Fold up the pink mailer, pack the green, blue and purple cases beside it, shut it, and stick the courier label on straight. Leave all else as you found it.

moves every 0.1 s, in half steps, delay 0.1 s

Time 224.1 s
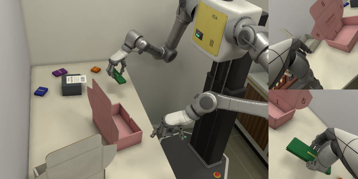C536 R490727602499600500413499451039t514522634i525578635m507578635r489546560e569720664 L548709464491600499599509507074t509510633i516387634m507453580r489457571e663653448

R510500410t502526493e470502447
R505500395t502526493e453496448
R503500394t502526493e443492452
R505498395t502526493e439488454
R505498395t502526493e433482454
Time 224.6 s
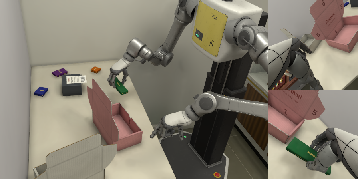C536 R493727577500600501413500451039t514522634i525578635m506578635r489546560e561720652 L547710464491600499599509507074t509510633i516387634m507453580r489457571e663653448

R505498395t502526493e429476453
R503498394t502526493e433472446
R503498394t502526493e430466446
R503498394t501526493e422456447
R502500395t501526493e419448444
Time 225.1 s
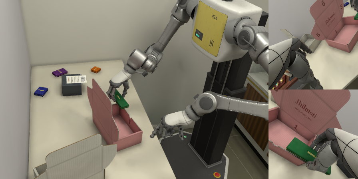C536 R494727547500600501413500451039t514522634i525578635m506578635r489546560e543713637 L547710464491600499599509507074t509510633i516387634m507453580r489457571e663653448

R502498395t501526493e421440438
R502498395t501526493e432436429
R504498402t501526493e461450423
R502496440t501526493e487474448
R503494481t501526493
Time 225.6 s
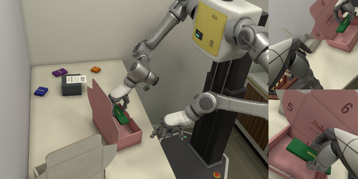C536 R495728521500600502413500451039t514522634i525578635m506578635r489546560e526698619 L547710464491600499599509507074t509510633i516387634m507453580r489457571e663653448

Rt501526493
R500498506t501526493
R500504503t501526493
R500532500t501526493
R500562500497500500500t501526493
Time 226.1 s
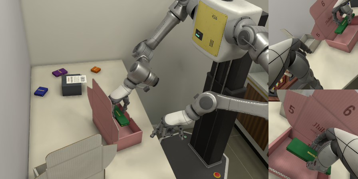C536 R495729518500600500413500451039t514522634i525578635m506578635r489546560e525698617 L547710464491600499599509507074t509510633i516387634m507453580r489457571e663653448

R501576501t501526493
R502574504t501526493
R502562504t501526493e511510502
R502550504t501526493e507506501
R500536503t501526493
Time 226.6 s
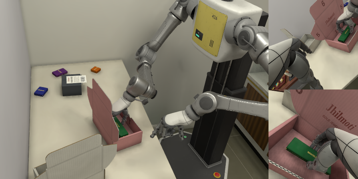C536 R495747518500600500413500451039t514522634i525578635m506578635r489546560e530702619 L547710464491600499599509507074t509510633i516387634m507453580r489457571e663653448

R501526501t501526493
R500514503t501526493
Rt501526493
R502500504t501526493
Rt501526493
Rt500519496i499489498m500490498
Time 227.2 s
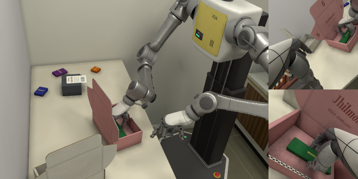C536 R495753517500600499413500451039t514523634i525578635m506578635r489546560e532703619 L548710464491600499599509507074t509510633i516387634m507453580r489457571e663653448

Rt500507499i500496499m500497499
Rt500499500i500501500m500500499
Rm500501500
hold
Rt500499500i500501500m500501500
Rt500497500i500503500m500503500
Rt499493500i500507500m500507500r500499503
Rt499492500i500509500m500509500r500499506
Rt499492500i500508500m500508500r500499506
